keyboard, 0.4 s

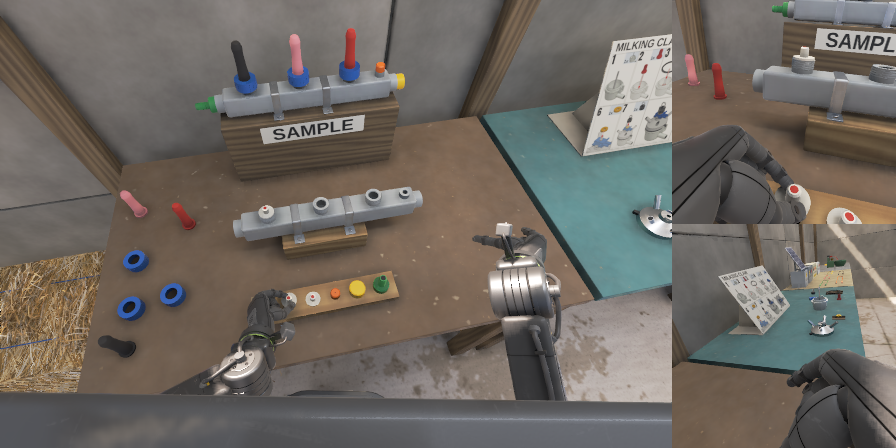R 316 525 305, -15 67 73, 98 0 19, 60, tips 13 -11 103, 13 88 104, 5 37 62, -9 33 55, -18 32 51. L -103 658 222, 52 72 46, 67 0 -75, 4, tips 12 -27 105, 14 -51 105, 6 -37 55, -8 -33 50, -18 -33 45. Base. Head 1 58. Camera 710, 0 85 53, 100 0 0

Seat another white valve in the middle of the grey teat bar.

R> x1 L> d17 r56 w46 e1 x4 thumb -1 5 1 index -1 -4 1 middle 0 -1 -1 ring -1 -1 -1 little 0 -1 0
